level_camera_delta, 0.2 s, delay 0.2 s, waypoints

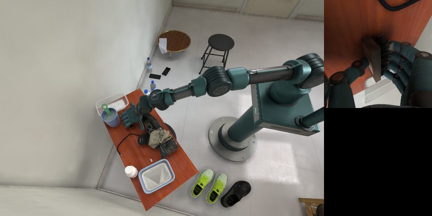R -225 853 404, -53 85 4, -74 -44 -51, 37, tips 0 -26 143, 35 27 146, 12 31 147, -12 28 146, -35 20 144. Camera 885, -1 87 50, 100 1 0

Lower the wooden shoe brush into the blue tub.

R500492500500500500484t500518494i500492498m500485497r500491498l500500501
